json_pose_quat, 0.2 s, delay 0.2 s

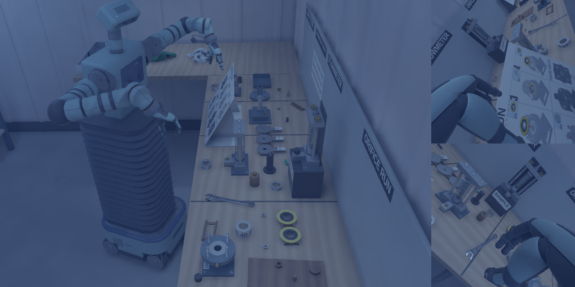R 469 -350 310, 0 1 -100, 94 34 0, 31, tips 13 18 104, 20 61 105, 5 61 106. L 401 282 318, 0 0 -100, -87 49 0, 60, tips 13 10 103, 13 -87 104, 6 -37 62. Base. Camera 1171 -1478 1148, -34 75 -56, 92 39 -4
{"right": {"position": [0.469, -0.350, 0.310], "rotation": [0.003, -0.574, -0.819, -0.002], "gripper": 0.031, "thumb": [0.013, 0.018, 0.104], "index": [0.020, 0.061, 0.105], "middle": [0.005, 0.061, 0.106]}, "left": {"position": [0.401, 0.282, 0.318], "rotation": [0.001, -0.505, 0.863, 0.001], "gripper": 0.060, "thumb": [0.013, 0.010, 0.103], "index": [0.013, -0.087, 0.104], "middle": [0.006, -0.037, 0.062]}, "base": [0.000, 0.000, 0.000]}

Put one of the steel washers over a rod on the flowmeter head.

{"right": {"position": [0.470, -0.349, 0.310], "rotation": [0.004, -0.574, -0.819, -0.001], "thumb": [0.012, 0.018, 0.105], "index": [0.020, 0.061, 0.106]}, "left": {"position": [0.402, 0.283, 0.317], "rotation": [0.000, -0.505, 0.863, 0.000], "index": [0.013, -0.089, 0.104]}, "base": [0.002, 0.112, -0.244]}
